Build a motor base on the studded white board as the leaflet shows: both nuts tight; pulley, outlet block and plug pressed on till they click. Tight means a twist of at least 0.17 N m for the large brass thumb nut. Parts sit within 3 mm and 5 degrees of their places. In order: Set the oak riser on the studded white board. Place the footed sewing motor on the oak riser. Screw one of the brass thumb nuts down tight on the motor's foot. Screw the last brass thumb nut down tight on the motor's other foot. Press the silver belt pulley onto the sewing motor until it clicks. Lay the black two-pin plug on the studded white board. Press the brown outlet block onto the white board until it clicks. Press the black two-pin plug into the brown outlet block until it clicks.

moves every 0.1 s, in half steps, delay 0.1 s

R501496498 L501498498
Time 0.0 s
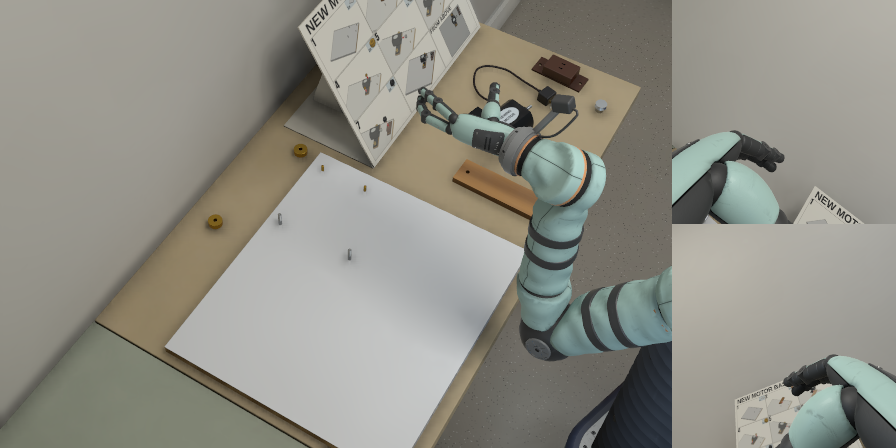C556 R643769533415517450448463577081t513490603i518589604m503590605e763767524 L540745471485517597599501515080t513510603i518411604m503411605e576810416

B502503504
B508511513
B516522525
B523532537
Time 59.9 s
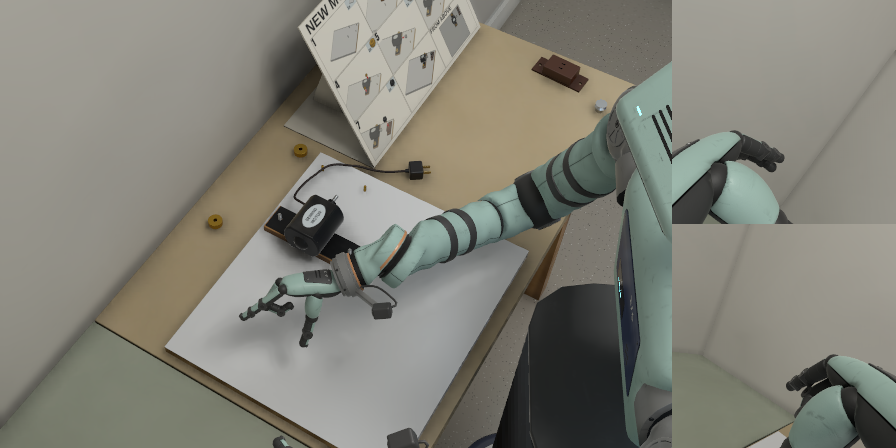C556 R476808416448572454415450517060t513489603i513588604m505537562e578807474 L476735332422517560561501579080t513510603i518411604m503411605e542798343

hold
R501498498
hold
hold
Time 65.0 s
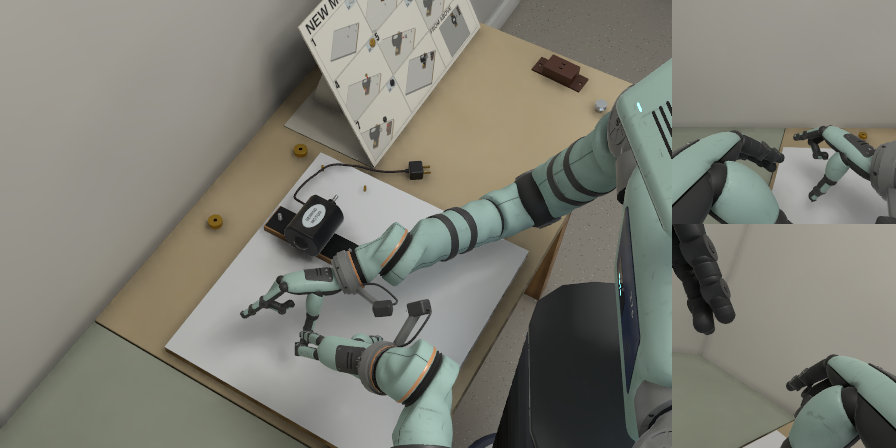C556 R476808417448572454415450517060t513489603i513588604m505537562e578807474 L499791401501579562600500497080t513510603i518411604m503410605e528772301

R490496524505504494500t500513501i500492501 L481514514t500493501i500507501m500508500
R483498541507506489500t499516501i500488501 L469524522t500489501i500511501m500512500
R477500555512508486500t499512500i500488500 L456534528t500487500i500512500m500512500
R471500569515510481500t500511500i500489500 L442544536t500488500i500511500m500512500
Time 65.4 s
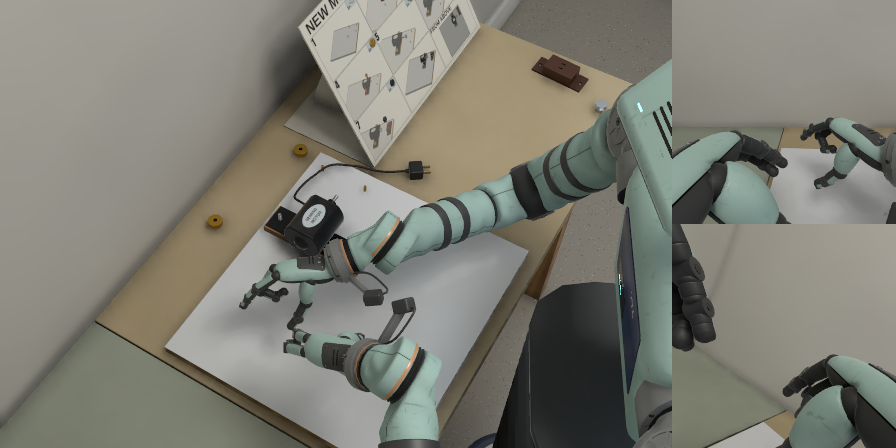C556 R473809424451577459413454518041t513503605i513577606m505537562e576806476 L494796405502579562600500497068t513501605i518421606m503420605e527774304

R463500580516512478500t500506500i500489500 L433550541t500488500i500511500m500512500
R462502582518514476500t500505500i500496500 L430554544t500487500i500512500m500512500e485506555
R463504584518514476500t500503500i500496500 L432554544t500487500i500511500m500512500
R463506584516512476500t500503500e456458526 L440546537t500489500i500511500m500511500
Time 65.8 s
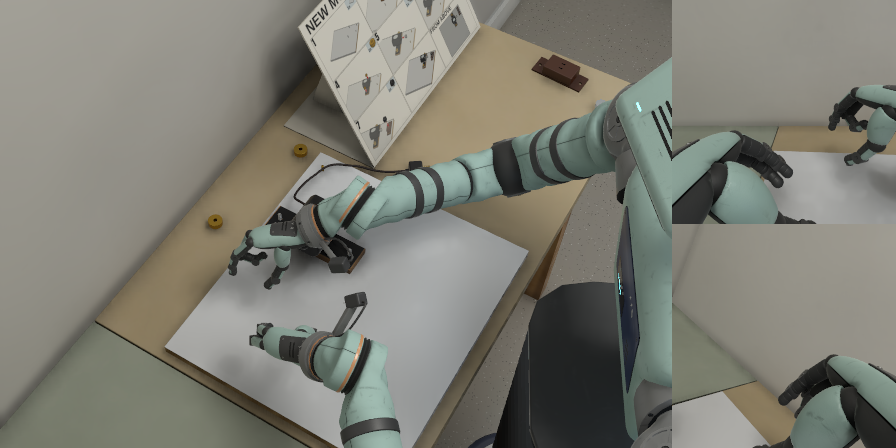C556 R464811444464590475407469521027t513512605i513567606m505537562e565797484 L477809415502579562600499497035t513484605i518437606m504437605e524776317

R462508582516512476500t501508499i501489499e454456520 L450536530t500497500i500506500m500505500
R463510580516514476500t500501500i500499500e453458510 L463526522t500497500i500504500m500504500
R464512582515514475500 L475516514t500495499i500505499m500502499
R463516580513512475500 L489506505t502481494i499514496m500507498
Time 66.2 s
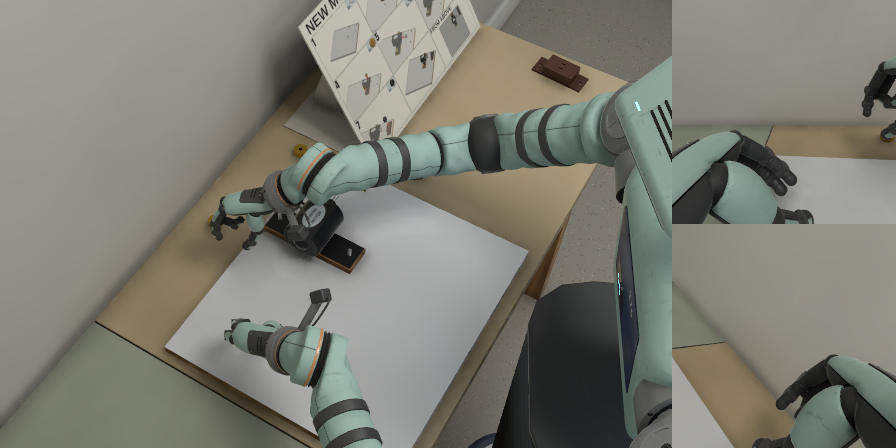C556 R455814463480597489405484528022t513515604i513563606m505537562e556788487 L468816421502579561600500497021t513478605i518444605m504444605e522776326

R463518578511512476500 Lt500496499i500503499m500502499
R469516570513512479500 L502496499t499504501i500496501m500499501
R476512557511510482500
R481508541507506488500
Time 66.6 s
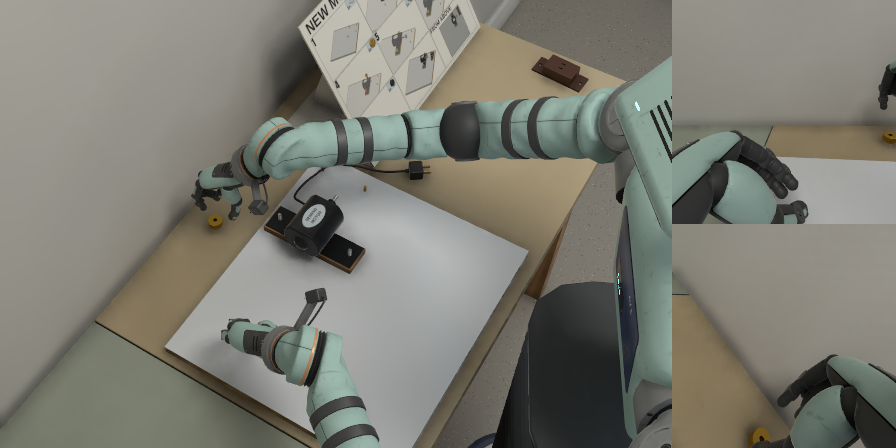C556 R448819479496600497406497535024t513514605i513564606m505537562e546779485 L467817421502579562600500497017t513475604i517446605m504445605e522777326

R489504526504504493500
R495502512
R501498502502502499500
R503496497
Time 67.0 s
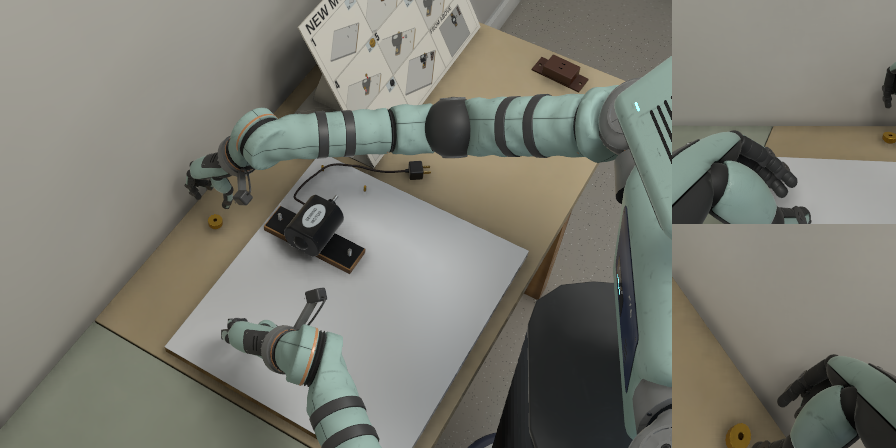C556 R446820483500600499407500537024t513514605i513564606m505537562e543776483 L467817421502579562600500497019t512477604i517445605m504445605e522777326

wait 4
R503496497
hold
hold
hold
R502504499
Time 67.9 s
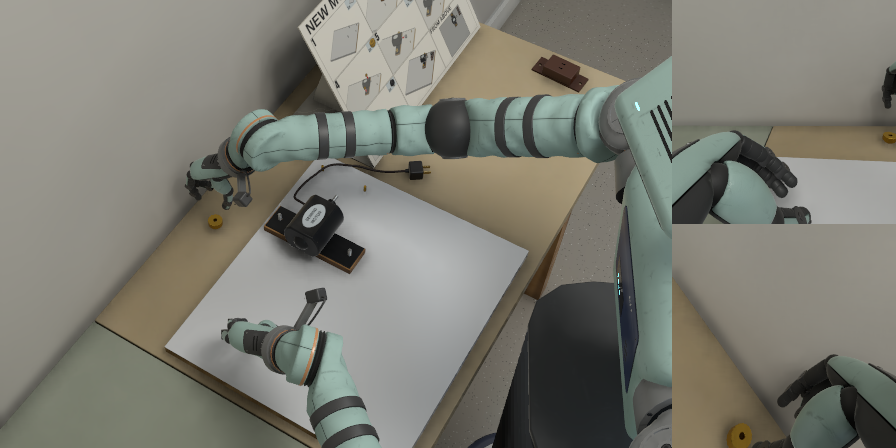C556 R446820483500600499407500537024t513514605i513564606m505537562e543776483 L467817421502579562600500497019t512477604i517445605m504445605e522777326

R502512499
R503520497502498499500
R504528499
R502534499
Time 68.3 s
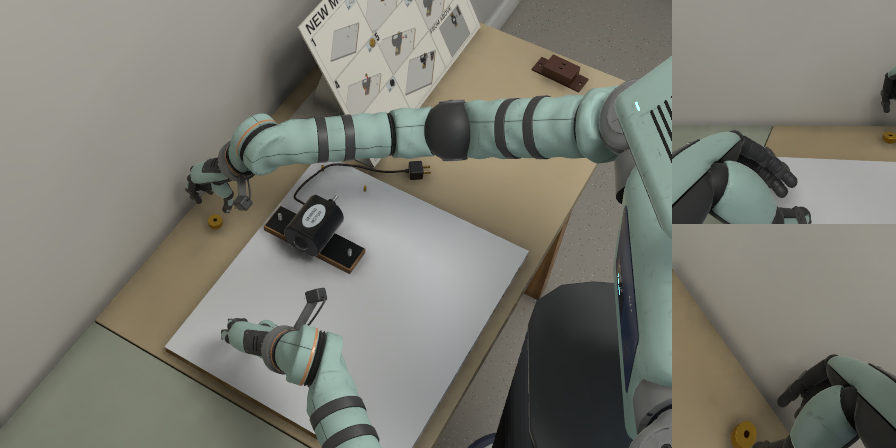C556 R446824482500600500407500536024t513514605i513564606m505537562e542777482 L467817421502579562600500497019t512477604i517445605m504445605e522777326

R501536498
R503530497
R504522499
R504514499
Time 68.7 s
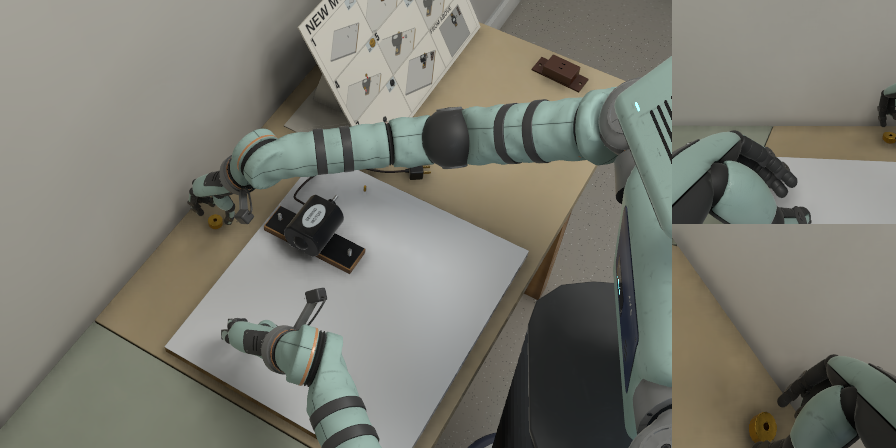C556 R446832482500600500407500536024t513514605i513564606m505537562e542778479 L467817421502579562600500497019t512477604i517445605m504445605e522777326

R504508499
hold
hold
R501496498
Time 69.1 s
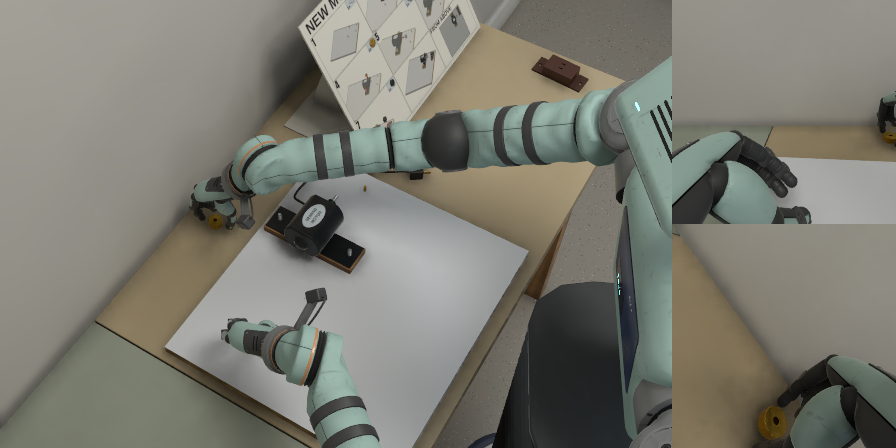C556 R446835483500600500407500536024t513514605i513564606m505537562e542778479 L467817421502579562600500497019t512477604i517445605m504445605e522777326

hold
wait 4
R504494499
hold
hold
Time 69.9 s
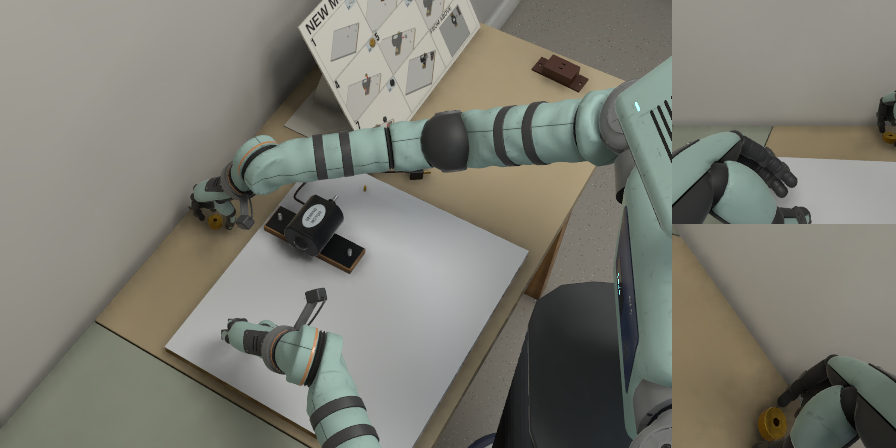C556 R446835483500600500407500536024t513514605i513564606m505537562e542778478 L467817421502579562600500497019t512477604i517445605m504445605e522777326

R504496499
hold
Rt500503500i500497500
Rt500505500i500494500
hold
Rt500505500i500494500
Rt500505500i500494500
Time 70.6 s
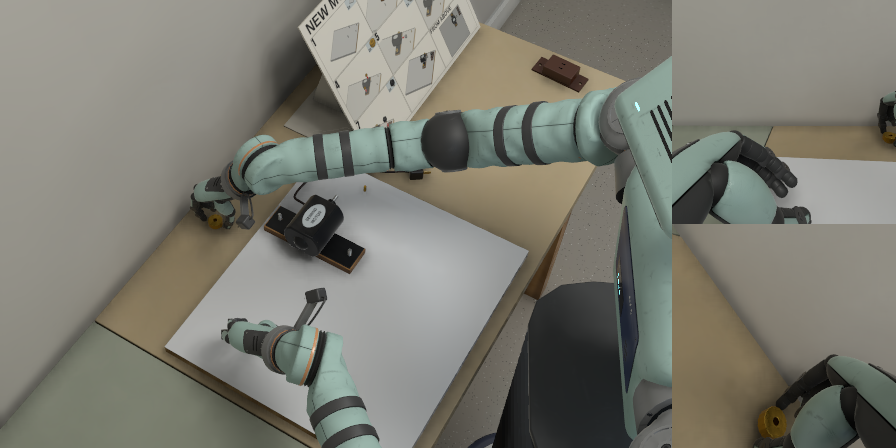C556 R446835483500600500407500536017t513518605i513559606m505537562e542778478 L467817421502579562600500497019t512477604i517445605m504445605e522777326

Rt500505500i500494500
Rt500505500
Rt500504499i500494498
Rt501510497i502489496m500500498
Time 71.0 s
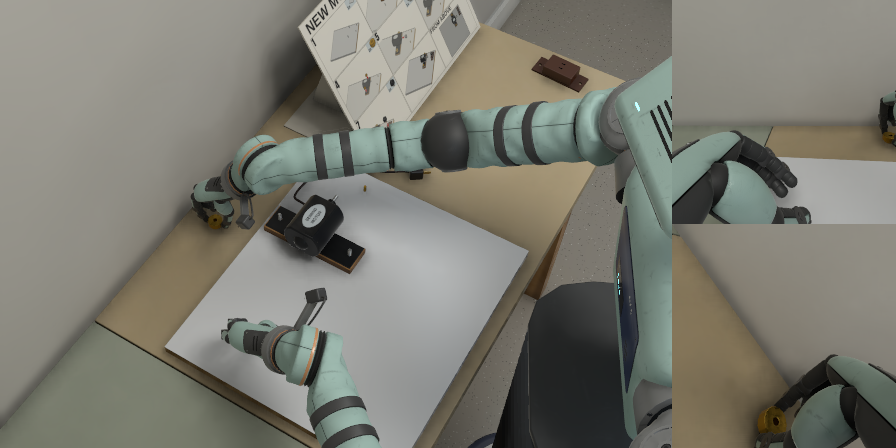C556 R446834483500600500407500536012t513521605i513556606m505537562e542778478 L467817421502579562600500497019t512477604i517445605m504445605e522777326

Rt501516495i502483494m500500497
Rt501517495
Ri502484495m500500497
hold
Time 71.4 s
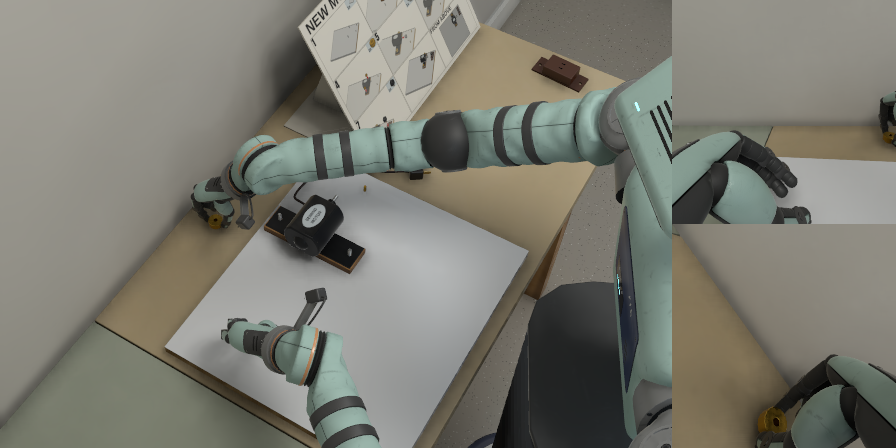C556 R446835483500600500407500536010t513522604i513554605m505537559e542778478 L467817421502579562600500497019t512477604i517445605m504445605e522777326

Rm500500497
hold
R504494499
R504488499m500500498 L502502499
R504480499 L502508499
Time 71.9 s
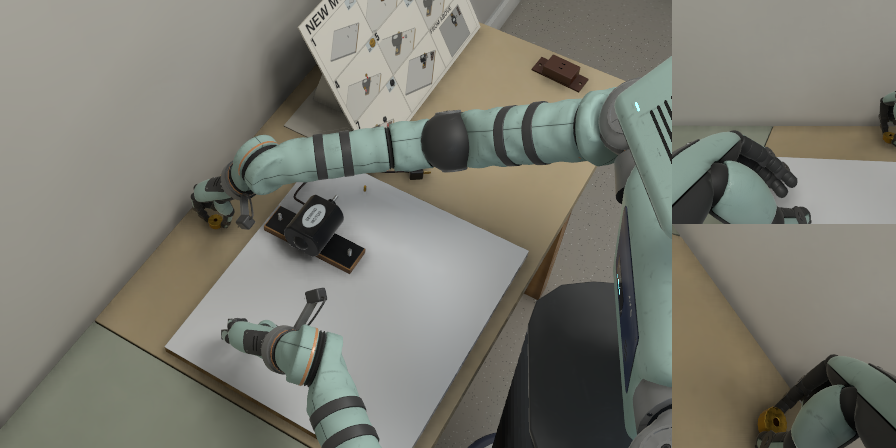C556 R446834483500600500407500536010t513522604i513554605m505537556e542778479 L467817421502579562600500497019t512477604i517445605m504445605e523777326

R506472498500498500500m500500498 L501516498
R508462498500494500500 L501524498
R514454498500488500500 L502532499
R518448497500482500500m500501499 L502536499
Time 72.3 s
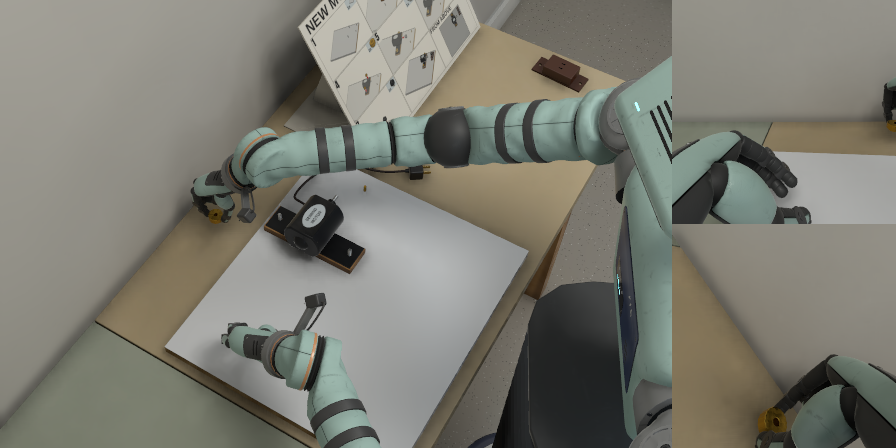C556 R447829483500600500406500534010t513522604i513554605m505537554e543778481 L467821421502579562600500497019t512477604i517445605m504445605e523778327

R522448497500474500500 L502534499
R526450496500468500500 L503528497
R530454495500466500500e522490539 L503520497
R532458495500464500500 L502510499
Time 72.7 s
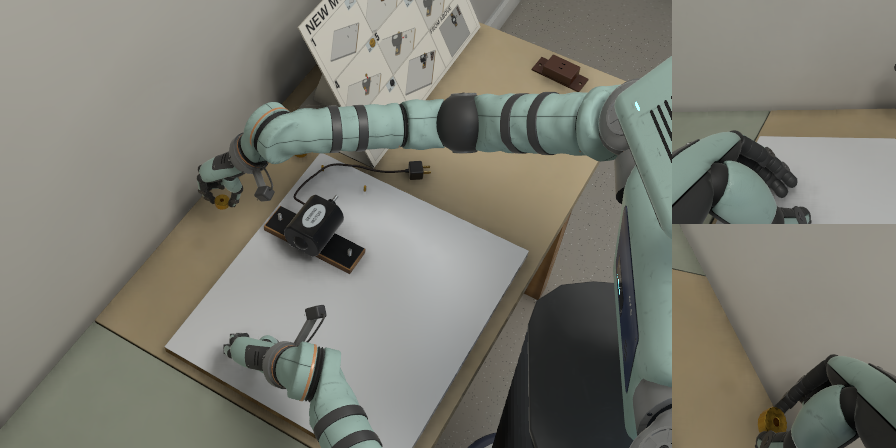C556 R452818482500600501401500513011t513522604i513554605m505538553e549778491 L467829421502579562600500497019t512477604i517445605m504445605e526782329

R532466497499464498500 L502504499
R530472497499464498500
R530478497500464500500
R530486497498464501500
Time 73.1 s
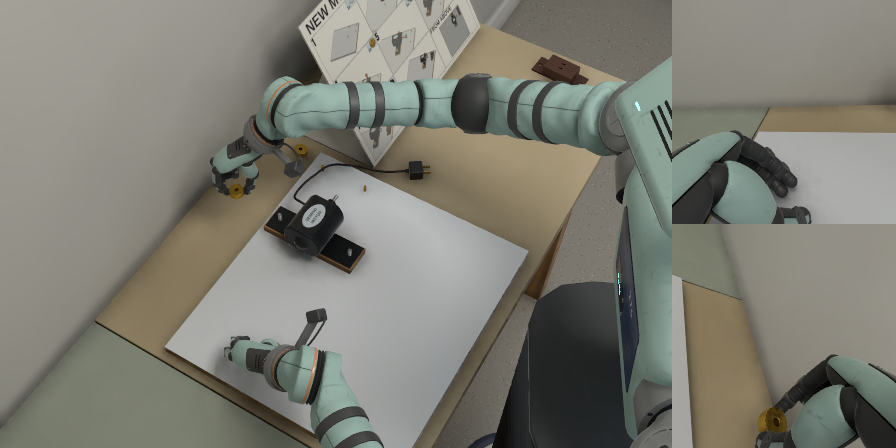C556 R459811482500600501401500486011t513522604i513554605m505538553e554776498 L467831421501579562600500497019t512477604i517445605m504445605e526783330

R528494496498464499500
R530502495499464498500
R530508497500464500500
R530514497500464500500
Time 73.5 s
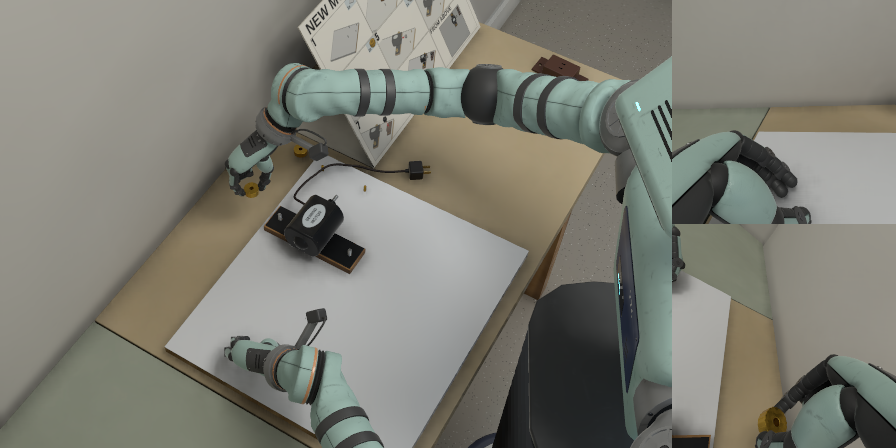C556 R465811481500600501409500459011t513522604i513554605m505538553e558776501 L467831421501579562600500497019t512477604i517445605m504445605e526783330

R530522497499466498500
R528526496499466498500
R526524496500468500500 Lm499499500
R524520497500474500500
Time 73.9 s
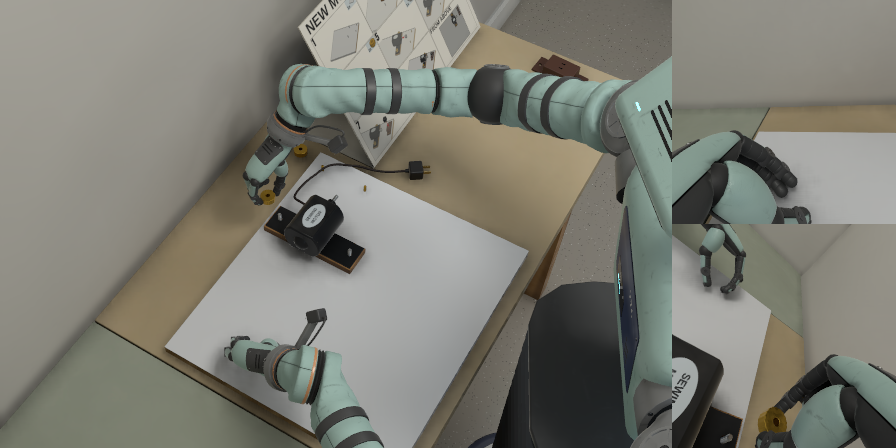C556 R471817481500600501423500437011t513522604i513554605m505538553e560778501 L467831421501579562600500497019t512477604i517445605m504445605e526783330

R518514497500482500500
R512510498502488499500 L501498498
R506504498 Lm500499501
R501498498500498500500
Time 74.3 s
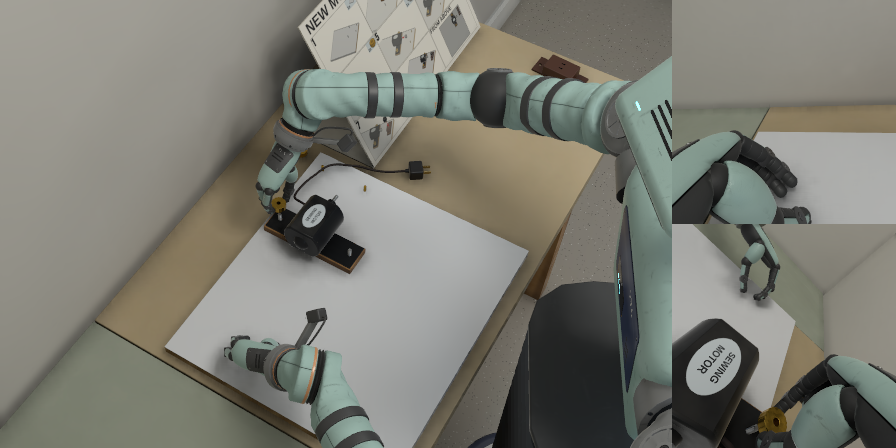C556 R474821481500600501431501427011t513522604i513554605m505538553e561779501 L467831421501579562600500497019t512477604i517445605m503444605e526783330

R501496498
hold
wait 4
R499496498
Lm500498501
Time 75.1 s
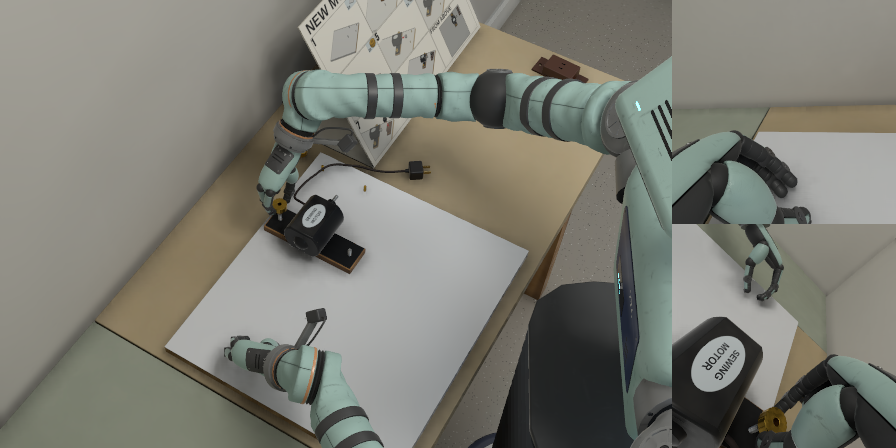C556 R474821481500600501432500427011t513522604i513554605m505538553e561779501 L467831421501579562600500497019t512477604i517445605m503445605e526783330

Rt500516495
hold
hold
L501502498
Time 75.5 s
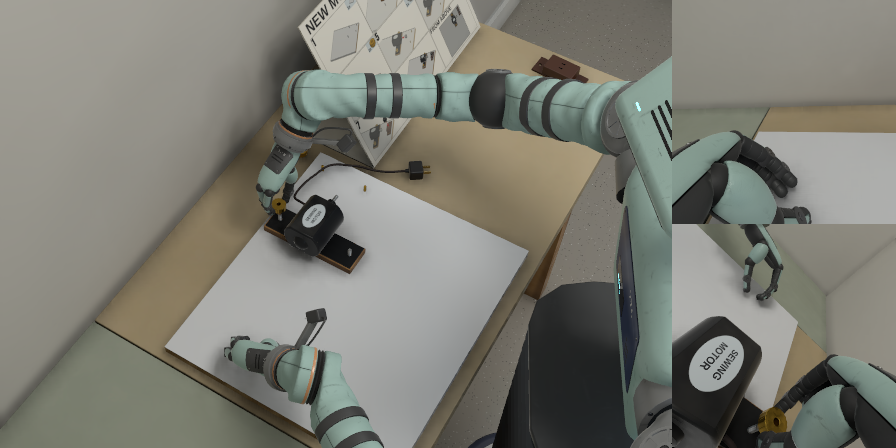C556 R474821481500600501432500427011t512523604i513554605m505538553e561779501 L467831421501579562600500497019t512477604i517445605m504445605e526783330

L501506498
L501512498
L504514499m499497502
L504514499
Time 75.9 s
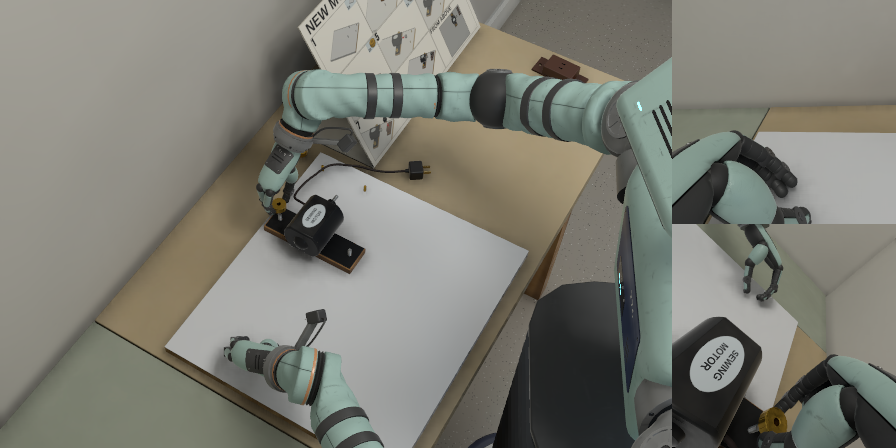C556 R474821481500600501432500427011t512523604i513554605m505538553e561779501 L467831421501579562600501497019t512477604i517445605m504445604e526783330

hold
Lm498497503
Lm498496504
hold
R501498498 L503516497
R501502498 L504520499m498495504
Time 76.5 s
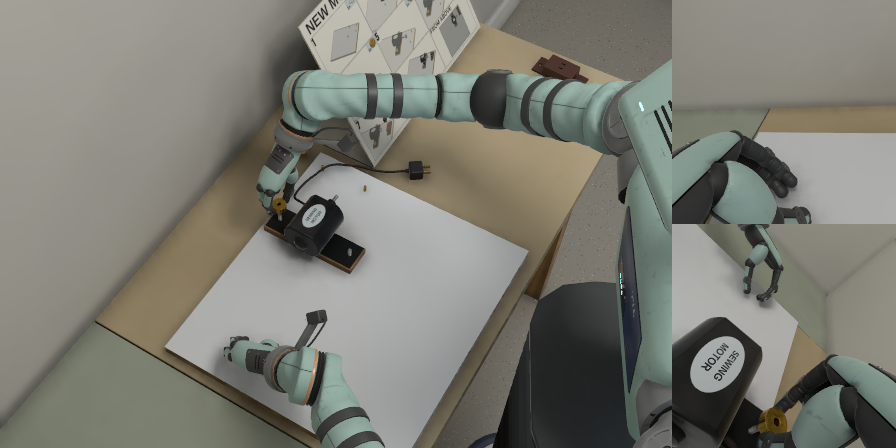C556 R474821480500600501432500427011t512523604i513554605m505538553e561780501 L467831421500578562600502497019t512477604i517445605m504446604e526783330

R499506498500502500500
R499506498 Lm497494504
R499504498 Lm497493504
hold
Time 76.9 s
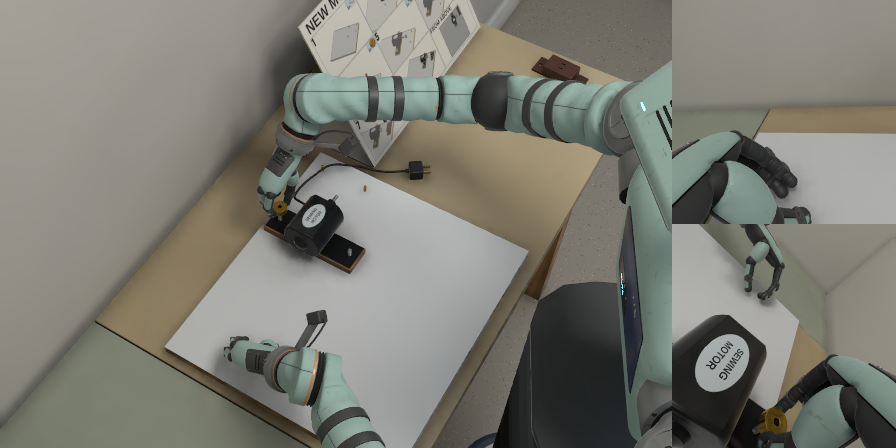C556 R474823480500600501431500428011t512523604i513554605m505538553e561780500 L467831421500578562600502497018t512477604i517445605m504446604e526783330

Lm497492505
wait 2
Lm497491505
R498498499
Lm496490505
R498498499
hold
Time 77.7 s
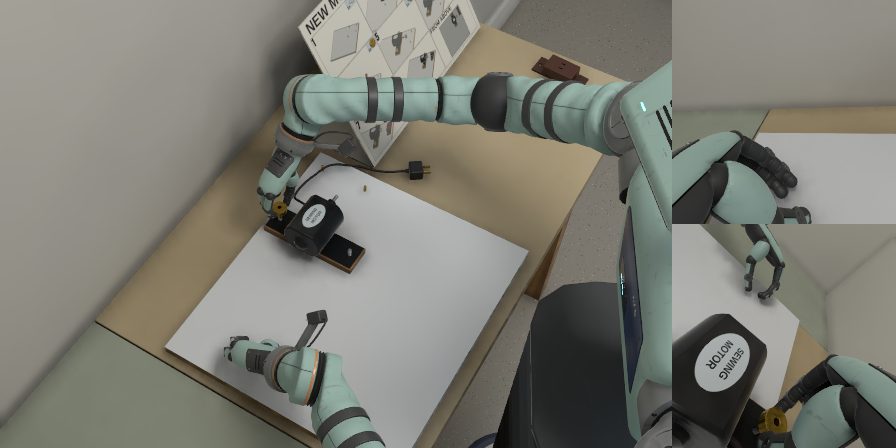C556 R474823480500600501431500428011t512523604i513554605m505538553e561780500 L467831421500578562600502497019t512477604i517445605m503446604e526783330

Lm496489505
hold
R498498499498500501500
R500500500 Lm497488505
R500504500
R500506500498500501500 Lm497488506
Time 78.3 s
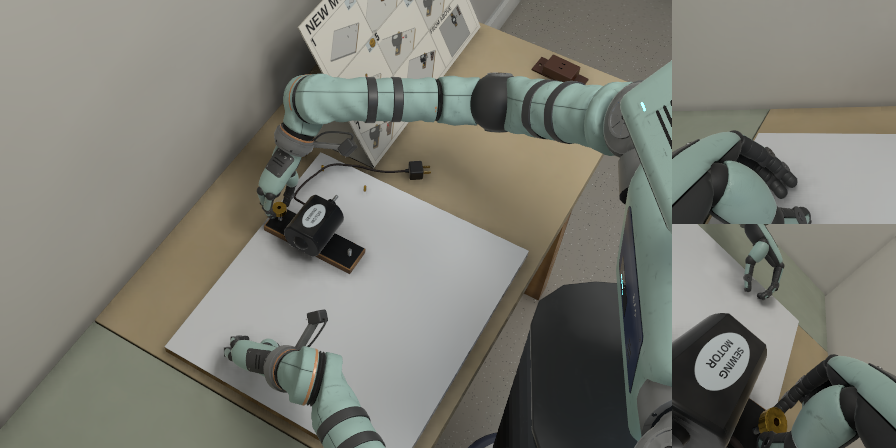C556 R474823480499600500431499427011t512523604i513554605m505538553e561781500 L467831421500578562600502497019t512477604i517445605m503445604e526783330

R499506498
R499508498 Lm497487506
R498508499
R498506499
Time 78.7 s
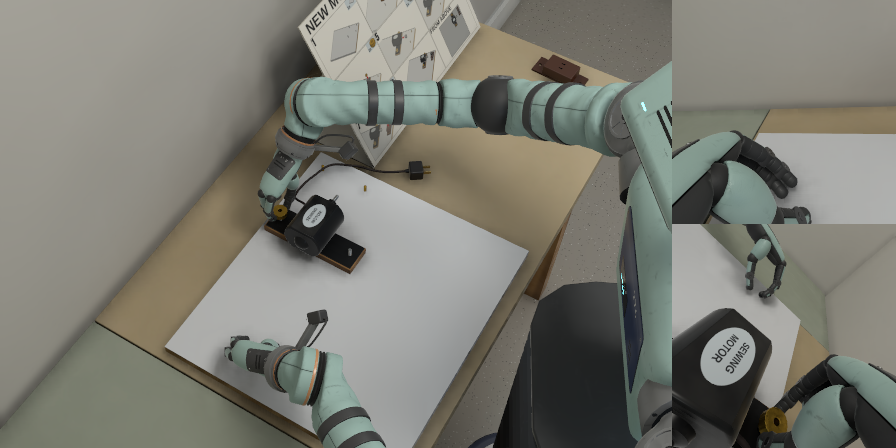C556 R474825480499600499431498428011t512523604i513554605m505538553e561781499 L467831421500578562600502497019t512477604i517445605m503445605e526783330

R498504499
Lm497486505
hold
R499498498
Lm496486505
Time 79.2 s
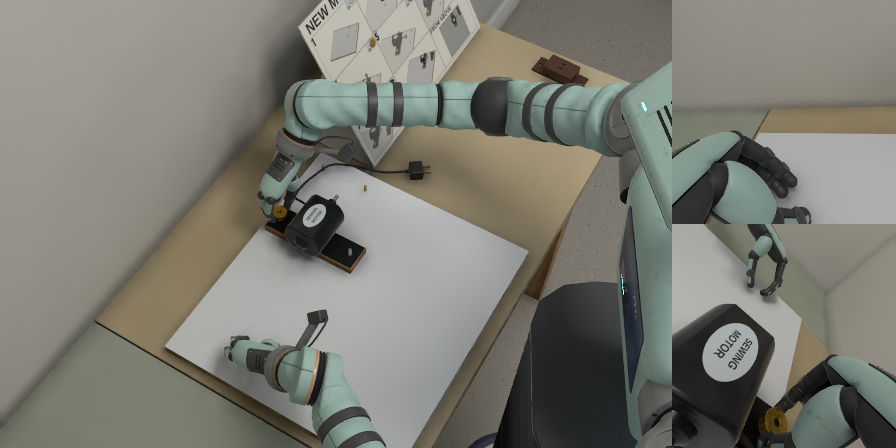C556 R474826480499600499431498428011t512522604i513554605m505538553e561782499 L467831421500578562600502497019t512477604i517445605m504445605e526783330

hold
Lm496485505
hold
hold
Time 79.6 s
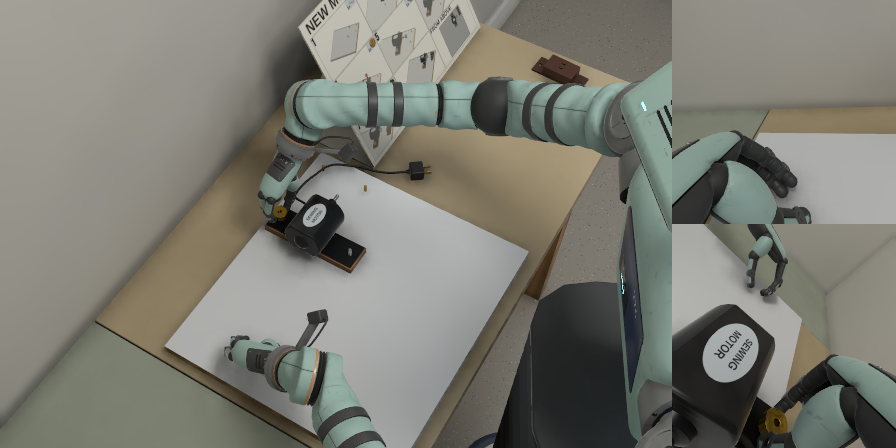C556 R474826480499600499431498428011t512522604i513554605m505538553e561782499 L467831421500578562600502497019t512477604i517445605m504444605e526783330

hold
Lm496485504
Rt503516495
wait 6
Lm495487505
hold
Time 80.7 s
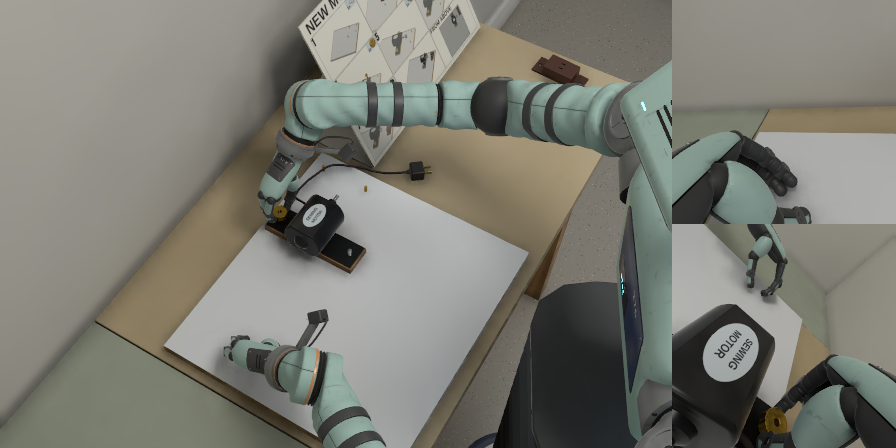C556 R474826480499600499431498428011t512522604i513554605m505538553e561782499 L467831422500578562600502497020t512477604i517445605m503443605e526783330

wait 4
Lm496488505
hold
Lm496488506
hold
hold
Lm497488505
L503522497
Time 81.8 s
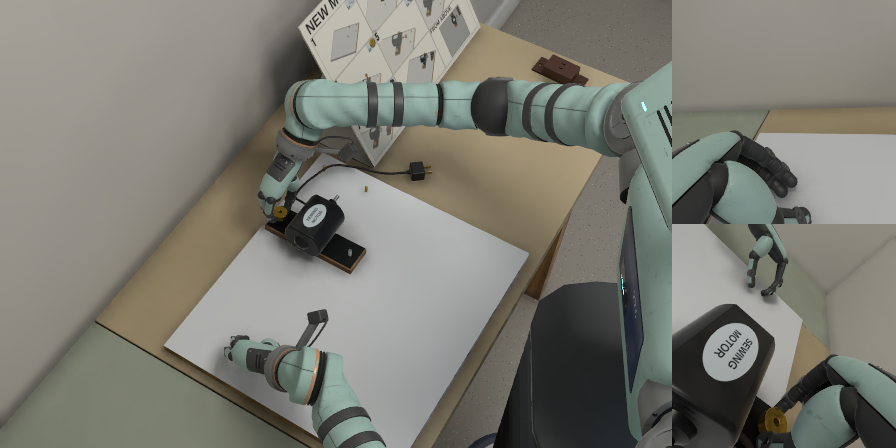C556 R474826480499600499431498427011t513522604i513554605m505538553e561782499 L467830421500578562600502497020t512477604i517445605m503444606e526783330

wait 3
Lm497488504
hold
hold
Lm496489503
hold
hold
L501520498
Lm496490504
hold
L501522498m496491504
hold
hold
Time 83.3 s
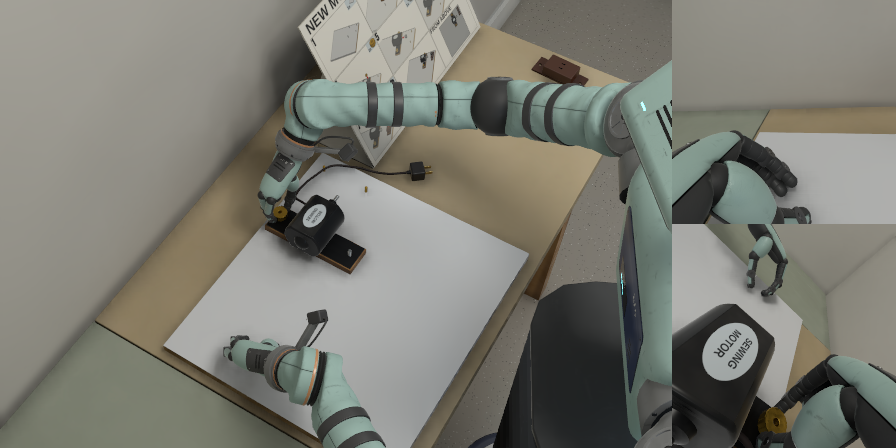C556 R474826480499600499431498427011t513522604i513554605m505538553e561782499 L467831421500578562600502497020t512477604i517445605m503444605e526783330

hold
hold
hold
Lm497491504
hold
hold
hold
hold
hold
hold
Lm497490505
Rt501516495
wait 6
Rt502518495i503482494
Rt500507498i501493498m500500501
Rt500496500i500505500m500500502 Lm497489505
Rt498496500i502505500
Rt493498500i507502500m500500502
Rt488502500i511498500m500500502
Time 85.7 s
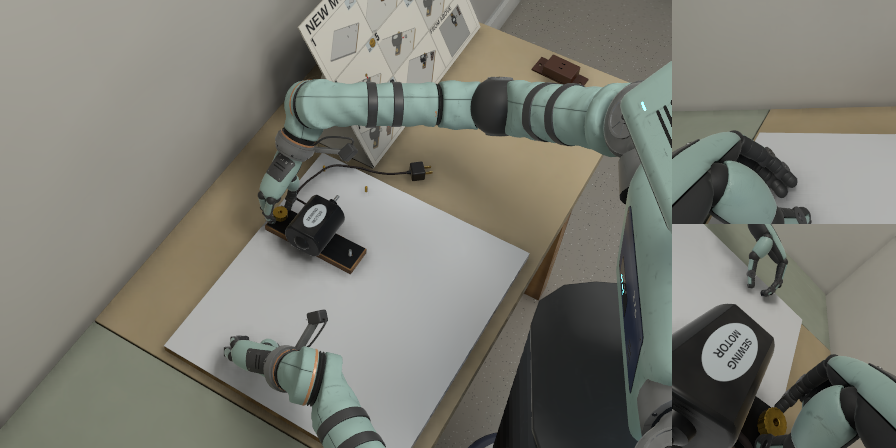C556 R474826480499600499431498428016t511519604i514558605m505538555e561782499 L467831421500578562600502497019t512477604i517445605m504445605e526783330

Rt487506500i512494500m500500502
Rt492507500i508493500
Rt501510500i500490499m500500501
Rt510514499i493485496m500500501
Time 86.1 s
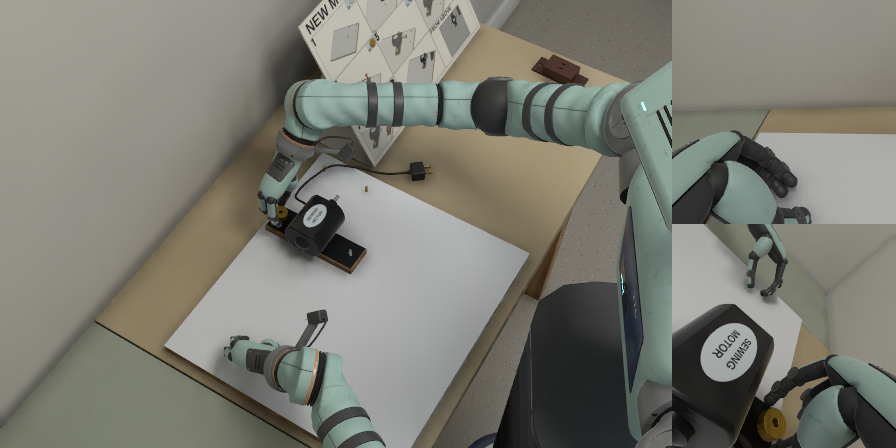C556 R474826480499600499431498428008t498524604i527552606m505538557e561782499 L467831421500578562600502497019t512477604i517445605m504445605e526783330

Rt513516497i491484494 Lm496488504
Rt514511498i493487495m500500501
Rt514511498
Rt514512497i494487494 Lm496488505
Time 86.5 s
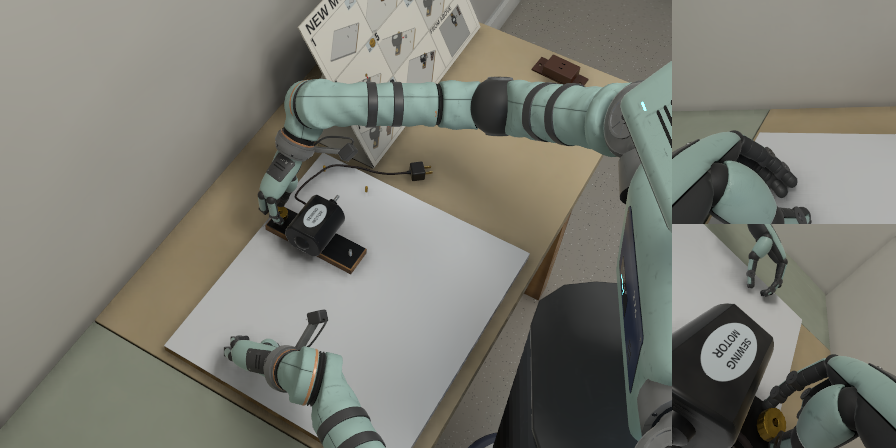C556 R474826480499600499431498428003t501527605i524549606m505538558e561782499 L467831421500578562600502497019t512477604i517445605m503445605e526783330

Rt514513496i493486493 L503520497
Rt513514495
Rt513516494i493486493
hold
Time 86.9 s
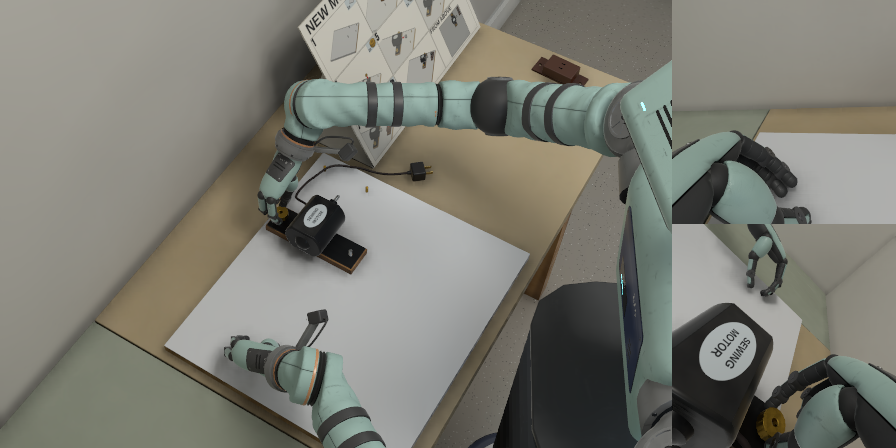C556 R474826480499600499431498427008t505524604i521551606m505538558e561782499 L467831421500578562600502497019t512477604i517445605m503444605e526783330

Rt511518494
Rt510519494i500483494
Rt504499499i498502500
Rt502496499i498505500m500500501
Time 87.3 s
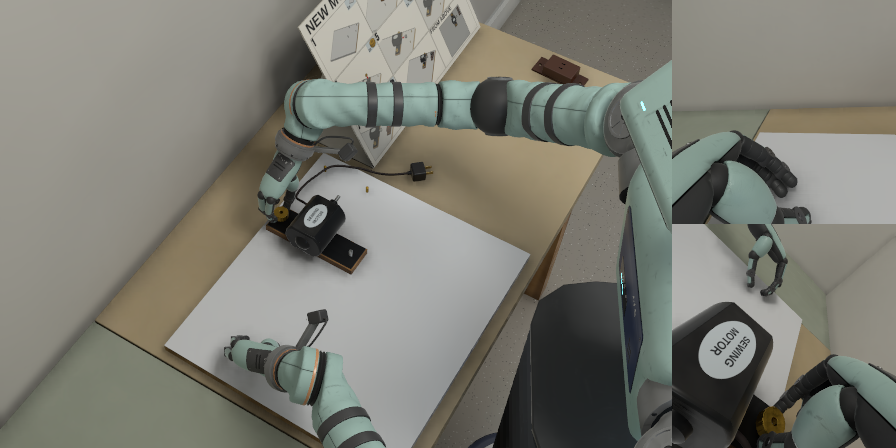C556 R474826480499600499431498427011t513522605i514553605m505538558e561782499 L467831421500578562600502497019t512477604i517445605m503444605e526783330

Ri499505500
Rt496498500i503503500 Lm497488505
Rt490501500i510500500
Rt485505500i513495500
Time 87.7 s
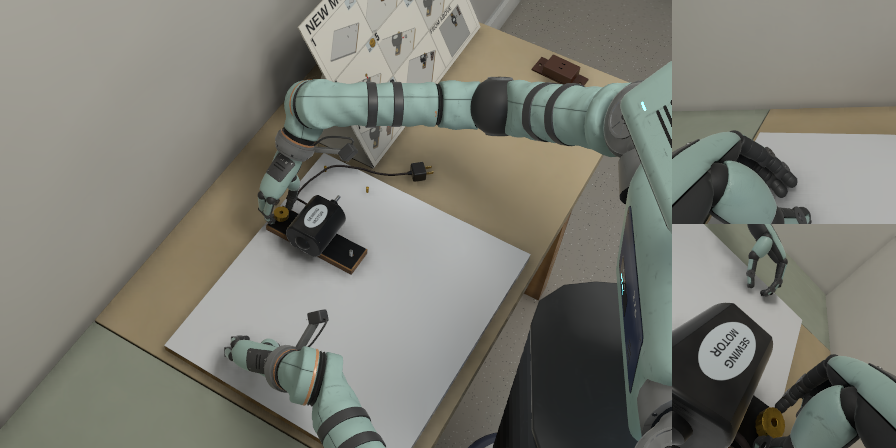C556 R474826480499600499431498427017t511518604i514558606m505538559e561782499 L467831421500578562600502497019t512477604i517445605m503444605e526783330

Rt487507500i511494500
Rt496510500i503491499 Lm497488504
Rt507514499i496487497
Rt513517498i492484495
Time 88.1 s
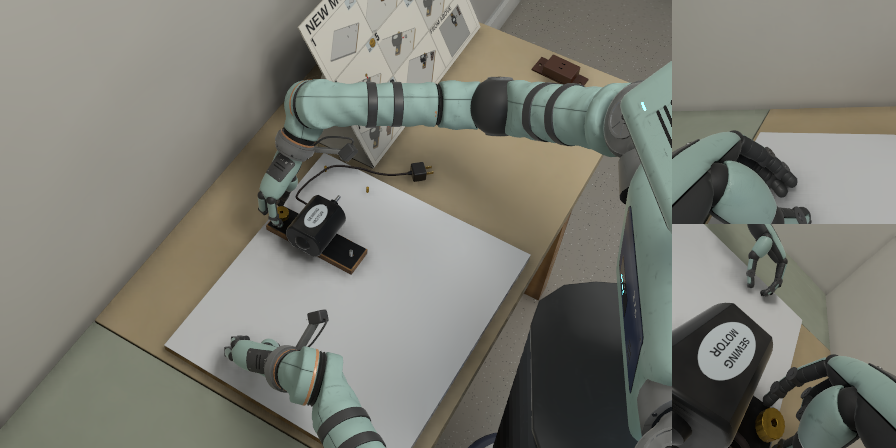C556 R474826480499600499431498428005t499526604i526550605m505538559e561782499 L467831421500578562600502497020t512477604i517445605m504444605e526783330

Rt515510499
Rt514510498
Rt514511497i493487494
hold
